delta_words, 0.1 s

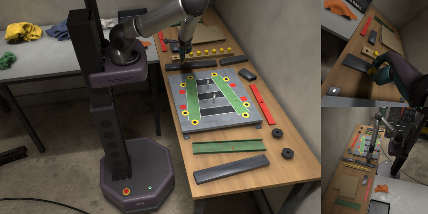R 82 873 1303, 0 100 0, 7 0 100, 18, tips 15 31 124, 24 64 125, 7 64 125, -10 43 56, -22 42 51. Base. Camera 1804, -4 70 72, 100 6 0

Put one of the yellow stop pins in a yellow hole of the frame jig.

R right 15 up 5 near 45 ccw 4 close 15t501515496i499493498m500491497r500500500l501499500
